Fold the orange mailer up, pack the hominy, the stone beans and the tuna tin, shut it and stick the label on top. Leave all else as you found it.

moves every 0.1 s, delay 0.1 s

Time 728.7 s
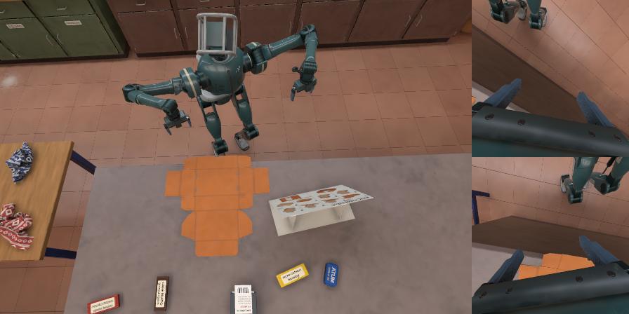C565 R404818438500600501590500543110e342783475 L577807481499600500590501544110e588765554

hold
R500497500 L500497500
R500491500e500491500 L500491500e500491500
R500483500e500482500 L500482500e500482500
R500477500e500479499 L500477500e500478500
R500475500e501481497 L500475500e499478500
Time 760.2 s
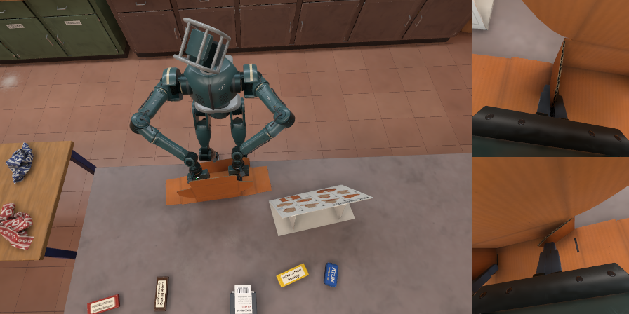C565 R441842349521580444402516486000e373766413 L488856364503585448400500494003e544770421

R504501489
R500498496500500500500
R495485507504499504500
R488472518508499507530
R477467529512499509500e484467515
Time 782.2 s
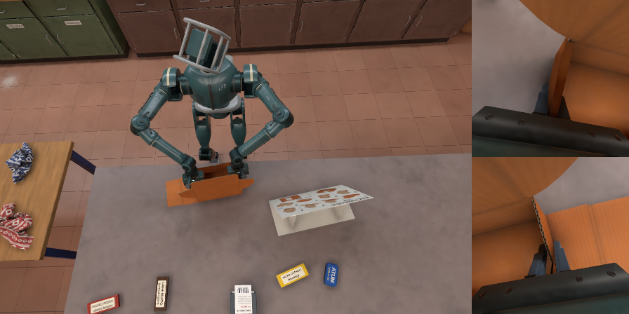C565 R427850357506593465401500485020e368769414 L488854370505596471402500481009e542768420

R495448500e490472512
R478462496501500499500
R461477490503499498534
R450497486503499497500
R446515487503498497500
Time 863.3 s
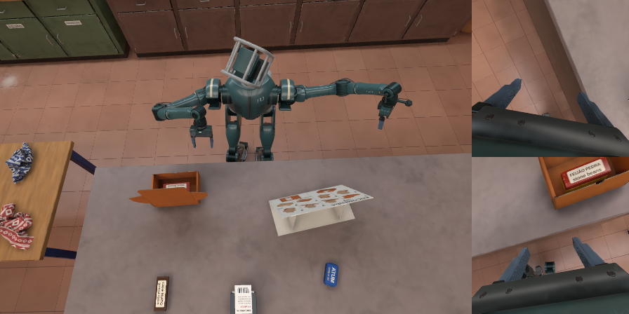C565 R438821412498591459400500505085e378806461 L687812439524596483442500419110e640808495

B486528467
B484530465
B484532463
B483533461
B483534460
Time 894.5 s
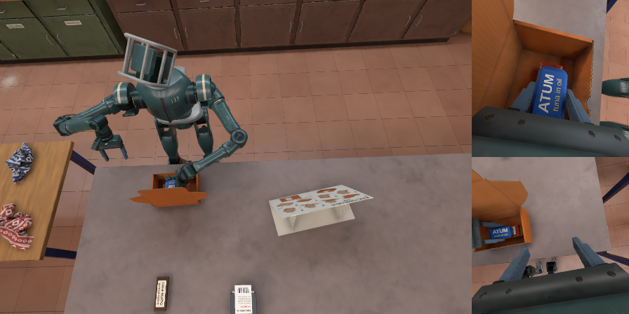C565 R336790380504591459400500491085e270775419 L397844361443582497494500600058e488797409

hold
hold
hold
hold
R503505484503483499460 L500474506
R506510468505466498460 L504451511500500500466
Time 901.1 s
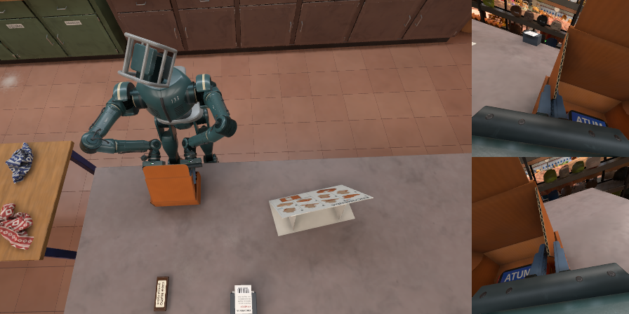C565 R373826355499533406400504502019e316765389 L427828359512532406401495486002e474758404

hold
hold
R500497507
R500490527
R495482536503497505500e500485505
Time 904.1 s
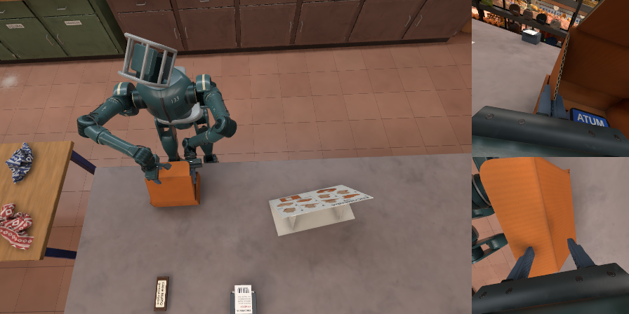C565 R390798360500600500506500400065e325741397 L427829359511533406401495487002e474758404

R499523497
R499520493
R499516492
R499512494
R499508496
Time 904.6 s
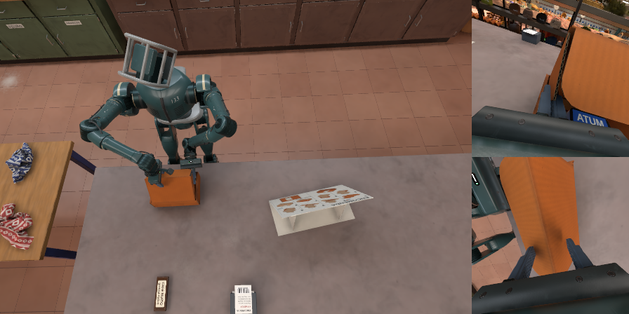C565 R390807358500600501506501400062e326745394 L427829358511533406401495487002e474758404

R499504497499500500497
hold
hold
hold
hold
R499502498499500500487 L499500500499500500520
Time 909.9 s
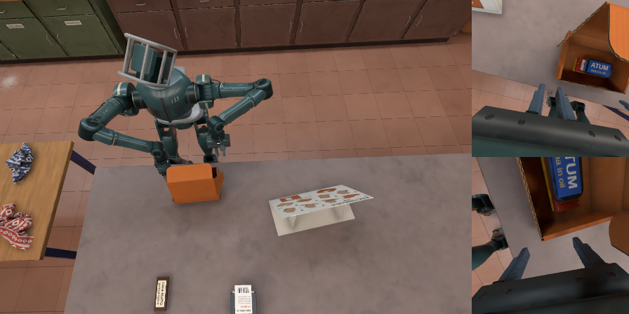C565 R388838375502597474508474404085e325744395 L465807390502596474400500491022e519756455

R495500498e497497502 B498505500
R494500498 B498506500
R492499496 B497508500
R490500495 B496510500
R489500495 B496511500
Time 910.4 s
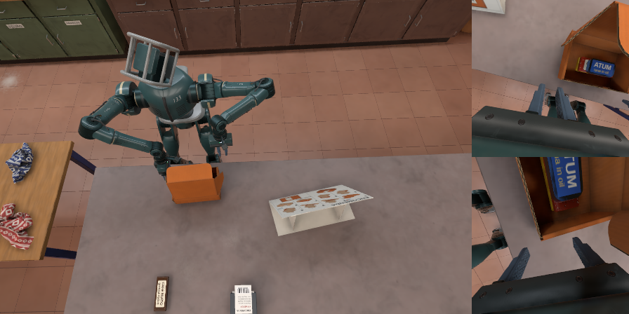C565 R388837375502597474508474404085e325743397 L468807391502596474400500491022e522756456

R489500495 B496512501
R487500494 B496513501
R486500494 B495514500
R486499493 B495514500
R485500493 B495515500
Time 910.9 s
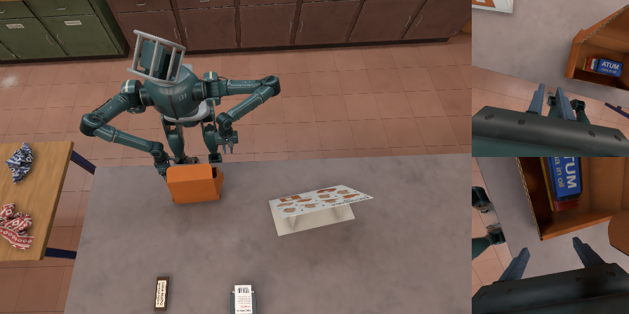C565 R388837375503597474508474404085e326744401 L475807394502596474400500491022e529756459

R485500493 B495515500
R486500494 B495514500
R486500494 B495514501
R486500494 B495513501
R488500494 B495512500
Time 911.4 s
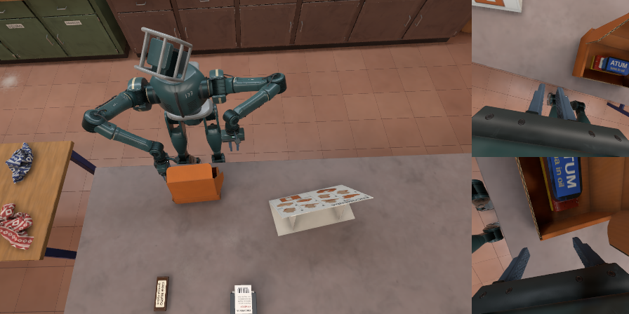C565 R388837375503597474508474404085e326745406 L483807398502596474400500491022e537756463

R489500495e494498504 B496511500
R490500495e495498504 B497510500
R491500496e495500503 B497509500
R493500497500500501500e495501502 B497507500
R495500498 B498505500
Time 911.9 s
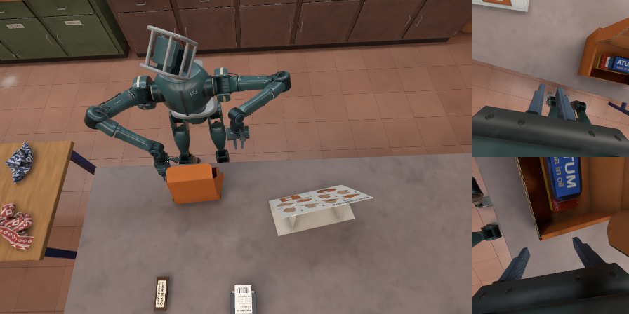C565 R388837375502597474509474404085e328745412 L489807401502596474400500491022e543757466

R497500499 B499503500
R498500499
hold
L500500500
hold
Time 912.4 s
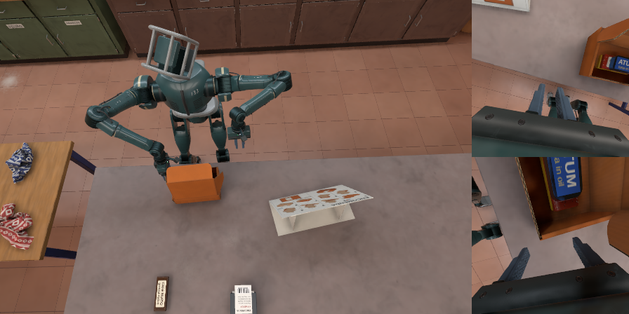C565 R387837375502597474509474404085e328745412 L489807401502596474400500491022e544757466

hold
R499487495492513489460e472513509 L489501487490510502518
R497473491485526477460e448529518 L477502473479520503500
R494468489484530471460e447532524 L472503468475523503500
R494468488485529469464 L473505467473523502500
R497468488487526467500 L476508467472521500500
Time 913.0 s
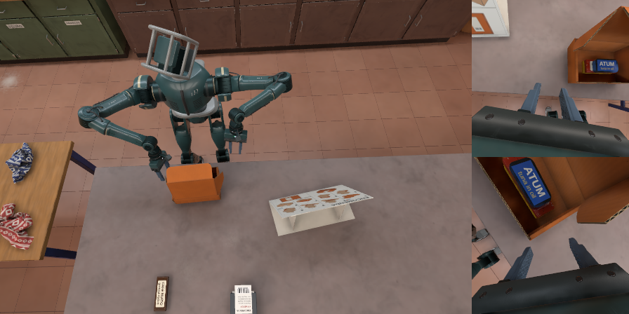C565 R386827371520585452464461416063e306757422 L480809390488585448402498519040e545761466

R499469489489523466500 L477509469473519499500
R498473491491520467500 L479510472476515498500
R499477492494516471500e483519517 L482509476481511498500
R500486495497508482500 L489506486489507499500
hold
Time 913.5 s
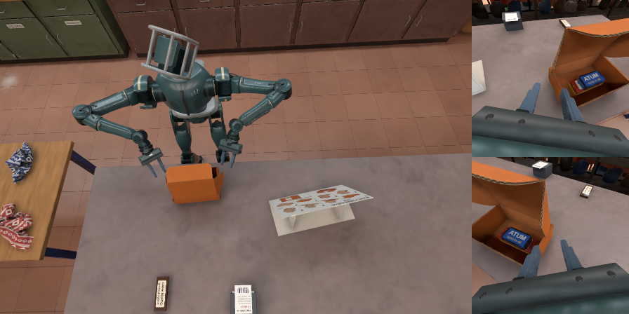C565 R385812366539557428419484443041e294768432 L470814375472558423411515544040e545767460

hold
R500500500
R502501499500503500496 L500501498500500500496
R512506497501513497500 L498505490501502500500
R522512495502521494490 L496509481501503500488
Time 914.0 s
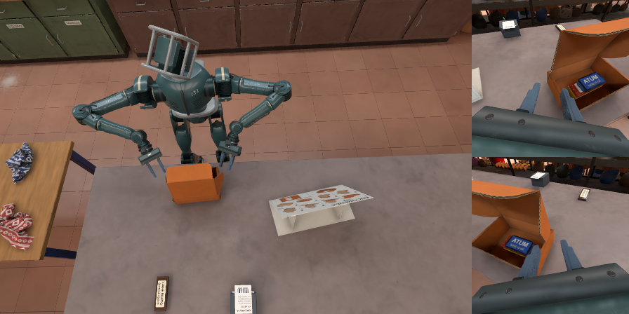C565 R385812366539556427418486445038e295768431 L469814374471557423412516544040e545768460

R520516487501515495500e533501463 L494514476501502500500
R513517479500505498488e521504478 L491516476500501500488
R507516479 L490516479e490508477
R506513482500500500481 L492514483500500500481
R504508489 L496508490
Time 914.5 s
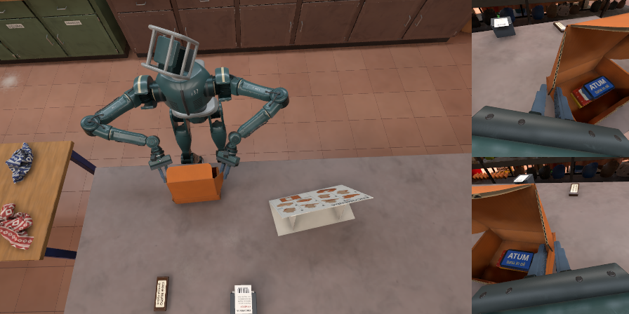C565 R394820357526555421407492463012e310771414 L465823361469558424413515547012e539769446

hold
hold
R501500501501500500500 L499499500500499500500
R502499500502504499500 L496499501501493502500
R505498500504508498500 L493498501503486504500
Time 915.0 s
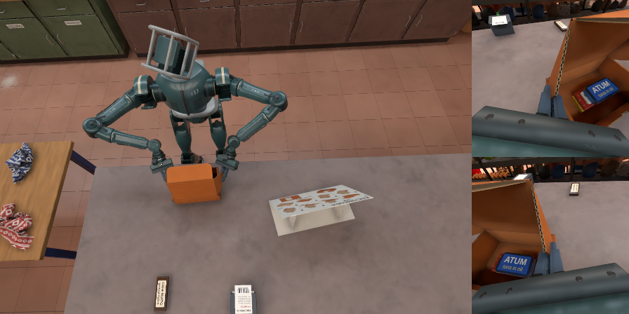C565 R395821355526555421407492464002e310772414 L465824360469558424413515546002e539770446

R507498500505513497500 L489498501504479505500
R509498500505516497500e525495483 L487498502503473506500e475499468
R510499501503516496500e527496484 L485499502502471507500e469499464
R509500501501515496500 L485500501499474506500e467502466
R507503502497511496500 L489502501496481505500e473506475
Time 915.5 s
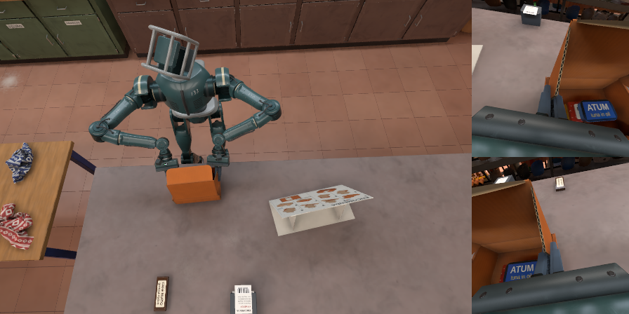C565 R398820355508560421401499489002e321770407 L459823361498561420400503505002e528771432

R505505504493507497500 L492504503492488503500
R503507505490503498500 L495506504489495502500
R502508506488500498500 L497507505488499500500e496510495
R501508505489499498500 L497507505488501500500e491495494
R502508505490499499500e508501497 L496508505490501500500e472463487
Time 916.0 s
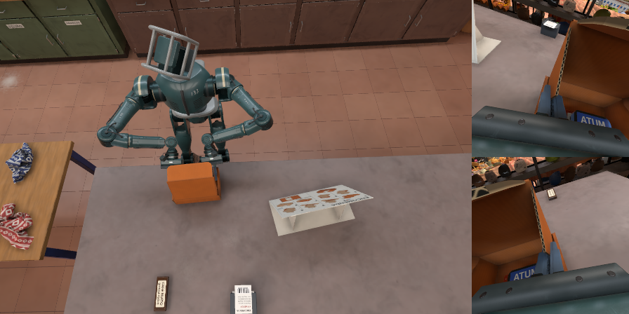C565 R399823357500545411400503502002e329776402 L456826362514545412401497483002e518775422

R504508505492498499500e519482495 L496508504492501500500e457446485
R504507504494498499500e527467495 L498506503494502500500e452449489
R502505503497498499500e523471498 L500504502496502500500e464466495
R502503502500498500500e509485500 Le484484499
L500501500
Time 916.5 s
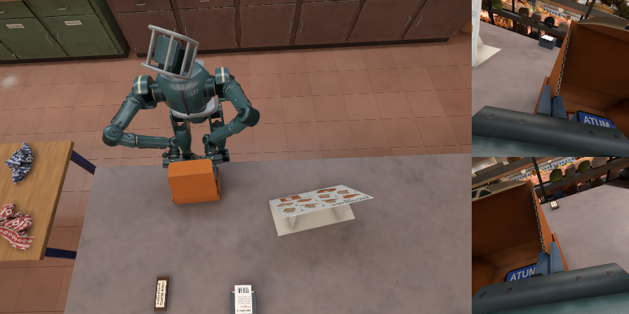C565 R399826358500532405400505502002e339766400 L456829364514532406401496484002e500756416

L500501500501501500500
R502502501501498500524
hold
hold
hold
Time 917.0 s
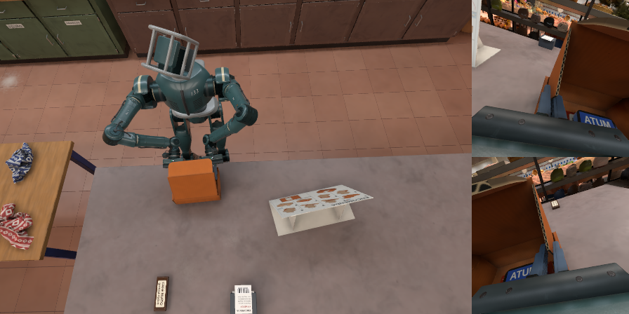C565 R400826359501532405400504500017e340766400 L456829364514532406401496484002e498754416

hold
R500498515 L499501500
R500496538e506500498
R497497540e506500498
R492498524500500500539e499498500
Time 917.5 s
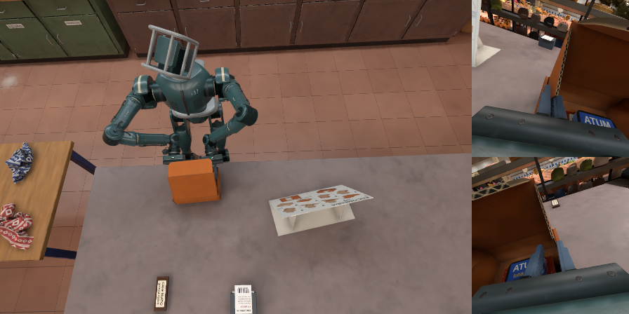C565 R400825369502533405400504499026e341766400 L456829364513532406401496484002e498754417

R487491508507497509500
R484478502517490523500
R484470502522485530500
R484469502523482530500
R485470501523480527500e474454545
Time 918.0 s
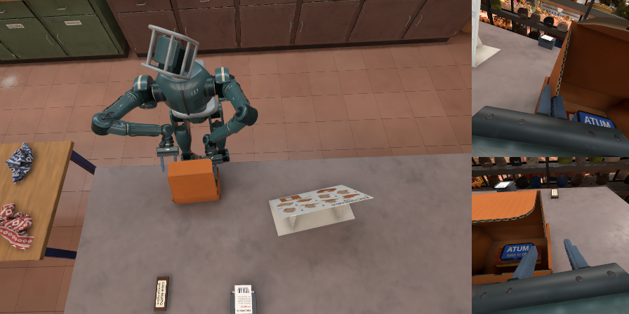C565 R393817373501552415404478485058e330749409 L456829364513532406401496485002e498754416

R487472500522479524500e480465540
R488473499521479521500
R489474496521478518500
R491475493520476516500e489507502
R495476489521474515500e495519486
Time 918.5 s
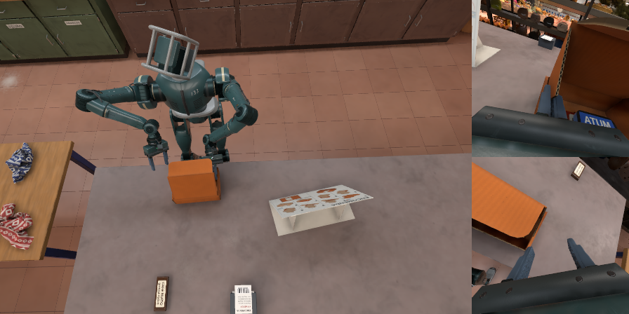C565 R386799373501585447439459433066e318735427 L456829364513532406401496485002e499754417

R499480482523471514500e510517476
R505483476524468512500
R510488474523468508500
R513493474521470506503
R529499484514480503500
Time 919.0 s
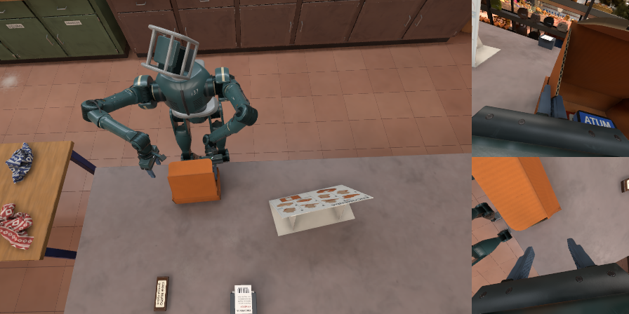C565 R388790363501599485489485402066e327741415 L456829364513532406401496485002e498754416

R550504496
R561510503
R560515505499500500500
R540519508501500500500
R514521511502500500496e506505498
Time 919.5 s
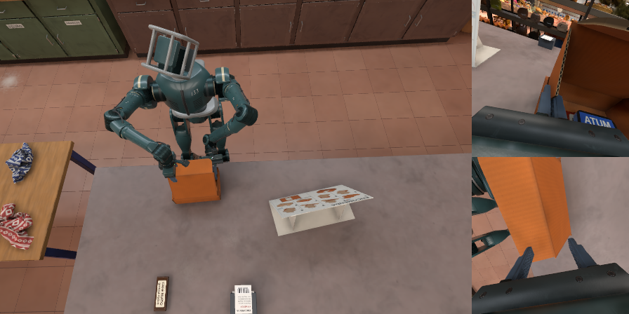C565 R416794361499600498508498400069e356746405 L456829364513532406401496485002e498754416

R500522507502500499500e495504499
R498520501501500499497
R499519497
R500517494
R500514494
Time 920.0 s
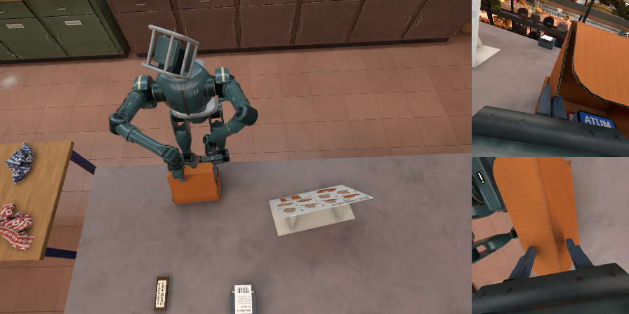C565 R417804363500600500508500400061e355748404 L456829364513532406401496485002e498755416

R500510494
R500506496
hold
R499502498499500500497
hold
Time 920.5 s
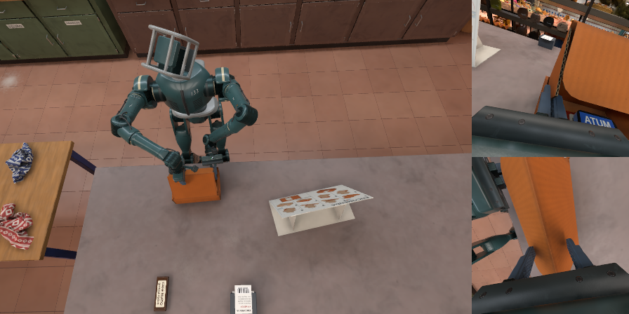C565 R417808361500600501508501400062e356751403 L456829364513532406401496485002e498754416

hold
hold
R500501498499500500487 L500500500500500501522
hold
R500500499
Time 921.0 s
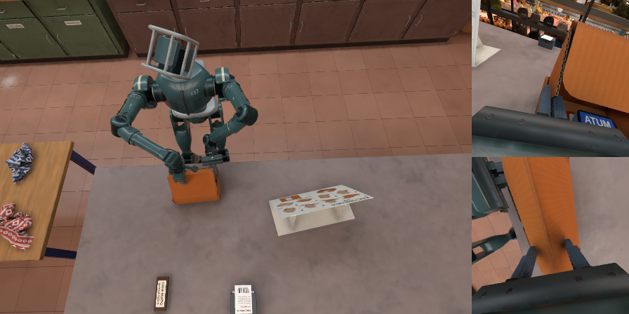C565 R417808361500600500508500400053e356751403 L456829364513532406401496485002e499754417

hold
R500501499500500500491
hold
R499502498499500500496
hold
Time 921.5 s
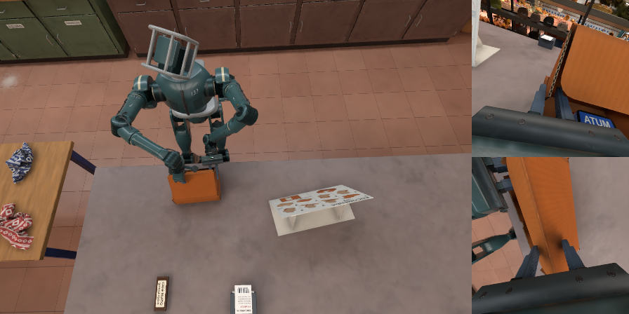C565 R417808361500600500508500400045e356750403 L456829364513532406401495485024e499754417

hold
hold
R500500500
hold
hold
R500501499
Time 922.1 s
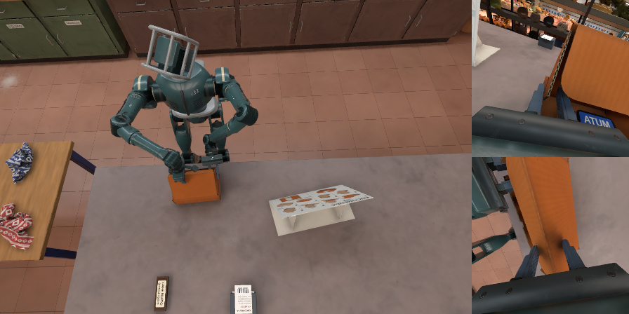C565 R417808361500600500508500400046e356750403 L456829364513533406401495485024e499754417

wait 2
R500501499500500500500
R500502498
R500503498 L498500514
L495498536e495500498
L498498539e495500498
L504498524
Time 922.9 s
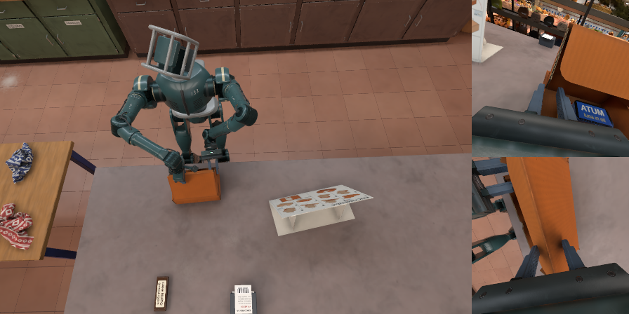C565 R417808361500600500508500400046e356751403 L454828374513533406401495485024e498755416

L520500509507501500500
L538501502518501500500e556478538
L548498504525500500500e576482558
L549493509527501501500e577494572
L534492509520502502500e553501557
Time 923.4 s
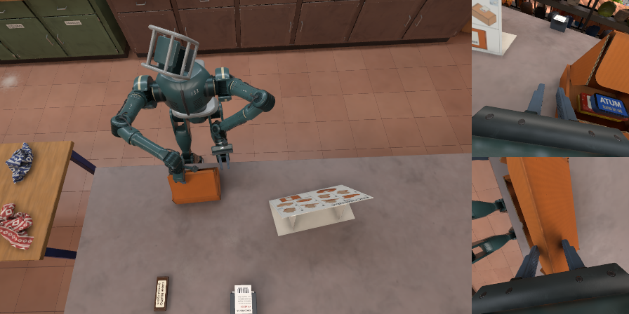C565 R417808361500600500508500400046e356751402 L472827379512557419401499484024e518748431

L513496504509502502500
hold
L500501499
hold
hold
R499504502496500500500 L506492510508500500540e510500517
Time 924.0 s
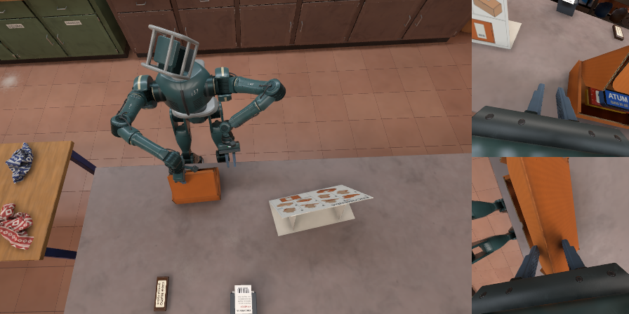C565 R417808361500600500508500400046e356751402 L478825381509568427401499487024e532749447

R499507505491500500500 L513483520516500501540e520502534
R499511510487500499500 L514478524519501501540e522507536
R499515513483500498500 L513479524520502501540e518512529
R499518514481500498500 L513480524520502502540e514515522
R500519513481500499500 L514480523519502502500e511515516
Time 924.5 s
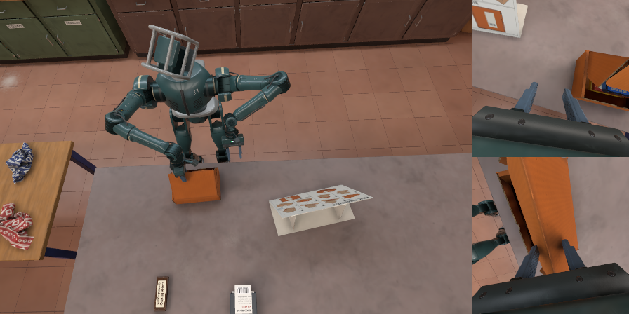C565 R417813366502597477507477403046e348745406 L484816392506586450401500488059e542754463

R500519512482500499500 L514481522518502501500e507511510
R501519510483499498500 L511484520517501501500
R501518508485499498496 L507490512511501501500
R501516507487500499509
R501513505490500500500 L501500500
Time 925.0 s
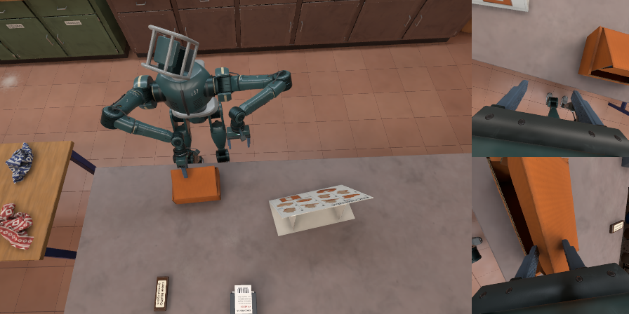C565 R416822370504585448506448415045e349741408 L489807402502596474400499491086e544756467

R501509503494500499511e508500499
R500505505502500500500
R499503506509500501514
R499504508514500501500
R498505509516500501514
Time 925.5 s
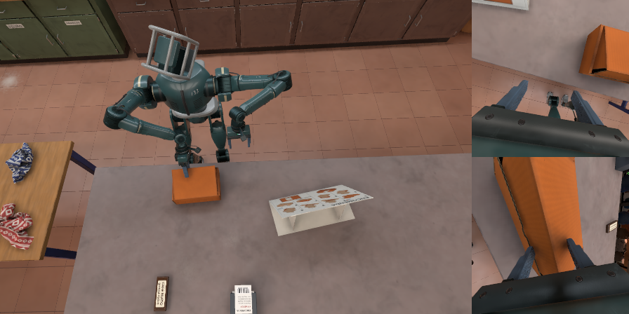C565 R416827374504583445506445417068e352741408 L489807402502597474400499491086e544756467

R499508511517500501500
R499510511517500501505
R499513509513500501500
R499515507509500501500
R499515504
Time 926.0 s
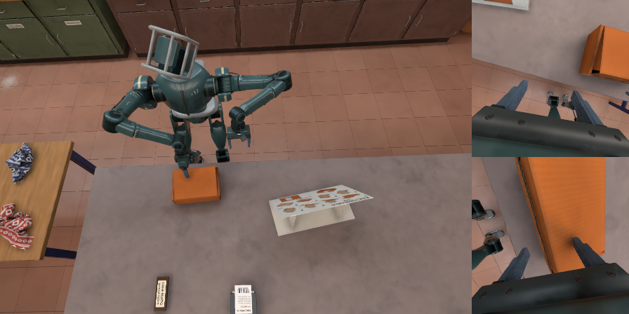C565 R416832379503596471507471405085e349747405 L489807402502597474400500491086e544756467

R500515503
R500512501501500500500
R500508500
R500504500
hold
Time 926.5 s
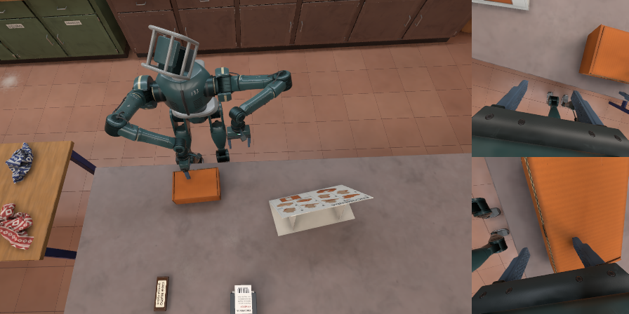C565 R416837380502597474507474404085e350750403 L489807402502597474400500491086e544756467

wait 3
L501501499
hold
hold
L500500499
hold
R500498501
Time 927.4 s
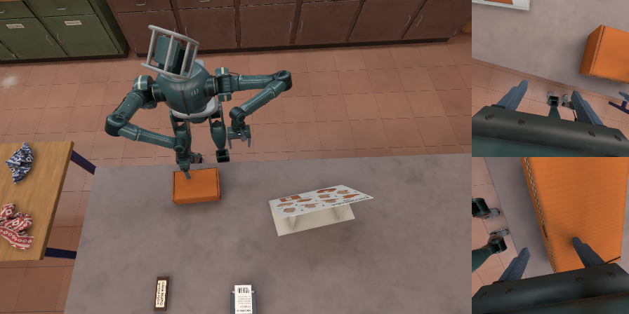C565 R416837380502596473507473404085e350750403 L489807402502597474400500491086e544757467

R499478505e496486507
R496455509500503499500e488474515
R483450508500519495500e475473520
R468458505501535491500e465479523
R456469503502542489500e456484526
